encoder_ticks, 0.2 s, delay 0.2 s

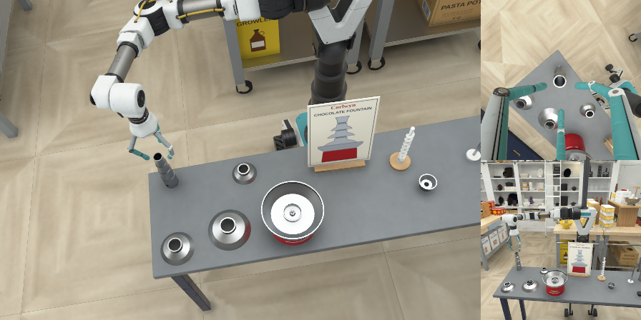R joints 113 110 -101 89 -98 100 52, 273 -672 246, 0 1 -100, -29 96 1, 69, tips 0 -40 199, 35 20 199, -35 21 199. Torso joints 420. Base. Camera 1087 -431 1519, -49 1 -87, 21 97 -11
3338,3301,894,3062,938,3183,2642,69,0,-40,199,35,20,199,-35,21,199,420,0,0,2048

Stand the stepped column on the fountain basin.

3324,3317,867,3043,931,3138,2611,69,0,-41,199,35,20,199,-35,21,200,420,0,0,2048
